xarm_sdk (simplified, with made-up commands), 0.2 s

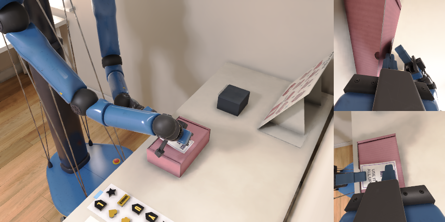R 648 -8 107, 0 64 -77, 100 0 0, 0. L 561 -11 90, 96 -1 -26, 26 0 96, 0. Base. Camera 1059 -745 937, -43 64 -64, 83 56 0
right.set_servo_cartesian([648.5, -8.4, 106.6, -179.8, -39.7, 89.9])
right.set_gripper_position(0)
left.set_servo_cartesian([560.7, -10.6, 89.9, 105.2, 0.2, 89.6])
left.set_gripper_position(3)
base.move(0.0, 0.0, 0.0)

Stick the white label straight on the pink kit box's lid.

right.set_servo_cartesian([649.3, -7.6, 92.2, -180.0, -39.8, 90.0])
right.set_gripper_position(4)
left.set_servo_cartesian([560.9, -10.6, 88.5, 105.2, 0.1, 89.6])
left.set_gripper_position(0)
